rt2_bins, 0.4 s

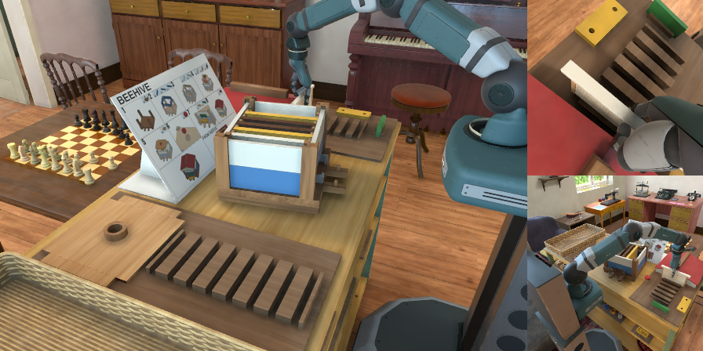R 674 -292 110, 60 -3 -80, -80 4 -60, 0, tips 24 76 97, 23 124 115, 5 40 64. Base. Camera 192 964 611, 35 -77 -53, -91 -42 0

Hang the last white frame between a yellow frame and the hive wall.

0 121 128 173 128 128 128 255 128 128 128 128 128 128 128 128 128 128 128 128
